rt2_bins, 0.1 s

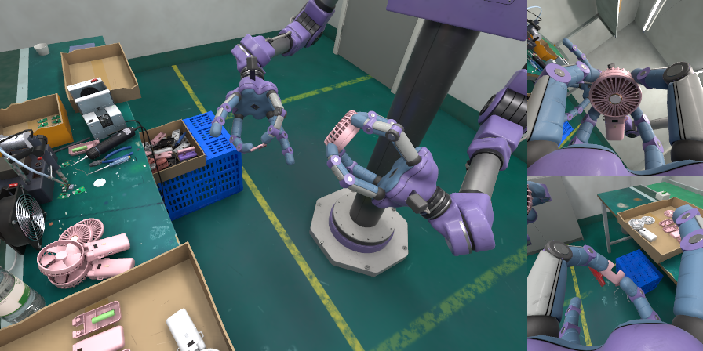R 636 -229 200, 72 60 -36, 23 -69 -69, 33, tips 0 -27 163, 116 0 177, 0 25 163, -115 0 177. L 592 -48 293, 0 -94 35, 23 34 91, 71, tips 0 46 178, 46 1 178, 0 -44 178, -45 1 178. Camera 1045 67 649, -56 -38 -73, -58 82 2

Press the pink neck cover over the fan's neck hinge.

0 117 134 134 136 122 136 232 128 128 128 128 128 128 128 128 128 128 128 128 128 128 128 128 128 128 182 128 128 128 128 128 128 128 128 128 128 128 128
